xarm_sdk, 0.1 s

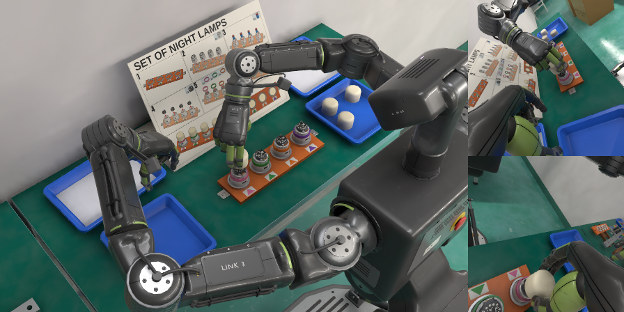R 404 112 109, -1 0 -100, -59 81 0, 36, tips 16 19 124, 23 70 126, 6 69 125, -10 43 56, -22 42 51. L 431 313 170, -2 -1 -100, -17 98 0, 40, tips 15 -9 124, 15 -84 125, 7 -43 74, -10 -40 66, -22 -39 59. Base. Camera -256 712 1106, 50 -44 -75, -66 -75 0
right.set_servo_cartesian([403.8, 112.1, 108.8, 179.8, -0.7, -144.2])
right.set_gripper_position(315)
right.move_thumb(15.7, 19.0, 124.3)
right.move_index(23.4, 69.9, 125.6)
right.move_middle(5.6, 69.3, 125.2)
right.move_ring(-10.0, 43.1, 56.2)
right.move_little(-21.8, 41.7, 51.0)
left.set_servo_cartesian([431.0, 313.3, 170.4, -179.9, -0.9, -169.9])
left.set_gripper_position(351)
left.move_thumb(15.0, -9.0, 124.4)
left.move_index(15.2, -83.9, 125.1)
left.move_middle(6.6, -43.4, 74.5)
left.move_ring(-9.9, -39.9, 65.8)
left.move_little(-21.6, -38.8, 59.5)
base.move(0.0, 0.0, 0.0)

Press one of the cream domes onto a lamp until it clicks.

right.set_servo_cartesian([403.5, 112.6, 106.4, 179.6, -0.4, -144.2])
right.set_gripper_position(182)
right.move_thumb(17.7, 42.0, 119.3)
right.move_index(22.4, 56.9, 122.6)
right.move_middle(5.7, 58.3, 122.2)
right.move_ring(-10.2, 42.6, 55.7)
right.move_little(-21.4, 41.7, 51.0)
left.set_servo_cartesian([431.0, 312.7, 170.6, -179.9, -0.9, -169.9])
left.set_gripper_position(349)
left.move_thumb(14.9, -8.5, 124.4)
left.move_index(15.3, -84.1, 125.0)
left.move_middle(6.6, -43.4, 74.6)
left.move_little(-21.4, -38.9, 59.3)
